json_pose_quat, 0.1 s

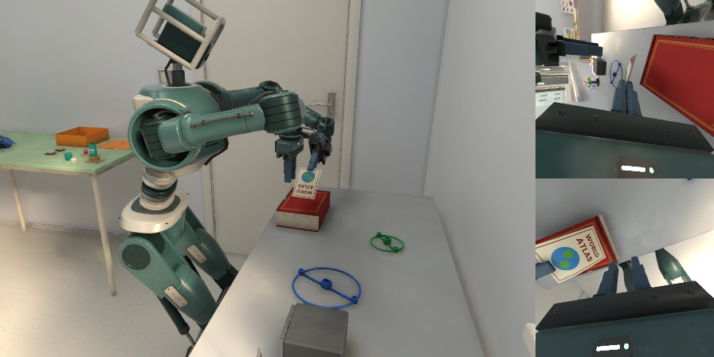R 356 -3 199, 0 -1 -100, -33 -94 1, 25. L 424 119 186, -26 -83 -50, 17 47 -87, 0. Base. Camera 386 -1159 611, -8 94 -34, 100 8 -1
{"right": {"position": [0.356, -0.003, 0.199], "rotation": [0.003, 0.986, -0.166, -0.001], "gripper": 0.025}, "left": {"position": [0.424, 0.119, 0.186], "rotation": [0.072, -0.141, -0.853, 0.497], "gripper": 0.000}, "base": [0.000, 0.000, 0.000]}

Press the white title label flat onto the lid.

{"right": {"position": [0.356, -0.004, 0.199], "rotation": [0.002, 0.986, -0.166, -0.001]}, "left": {"position": [0.424, 0.118, 0.186], "rotation": [0.072, -0.141, -0.854, 0.496], "gripper": 0.002}, "base": [0.001, 0.007, 0.055]}
